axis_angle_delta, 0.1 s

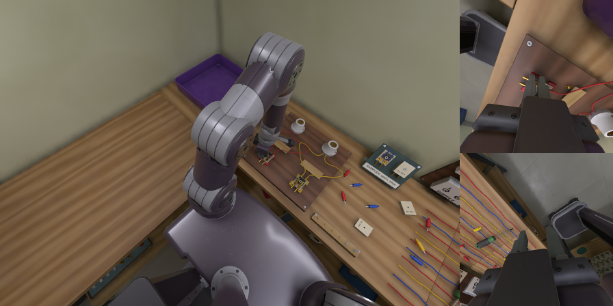R 186 -530 172, 0 0 -100, -90 43 0, 40. L 356 223 28, 1 0 -100, 94 34 1, 8. Base. Camera -13 45 742, 34 34 -88, 71 -70 0

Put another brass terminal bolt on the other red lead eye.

right position: 0.0 0.0 0.0
left position: 0.0 0.0 -0.1; rotation: -0.36 0.92 -0.19 0.1; gripper: 0.6
base: 0.0 0.0 0.0
